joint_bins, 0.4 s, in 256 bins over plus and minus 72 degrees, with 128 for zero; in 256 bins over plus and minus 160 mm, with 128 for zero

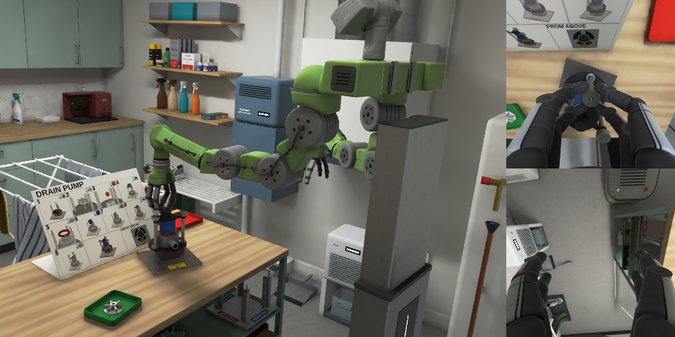R joints 27 -13 89 37 121 146 4, 465 -394 210, 0 0 -100, 0 100 0, 126, tips 18 -74 147, 18 74 147, -18 74 147, -18 -74 147. L joints 8 32 43 27 135 127 -140, 646 276 178, 0 0 -100, 6 -100 0, 10, tips 18 12 147, 18 -13 147, -18 -13 147, -18 13 147. Torso joints 847. Base. Camera -619 1205 759, 65 -72 -26, -73 -68 5

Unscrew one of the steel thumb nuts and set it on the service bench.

128 128 128 128 128 128 128 255 128 128 128 128 128 128 128 128 128 128 128 128 128 128 127 128 128 128 132 1 128 124 128 128 132 128 128 132 128 128 124 128 128 128 128 128
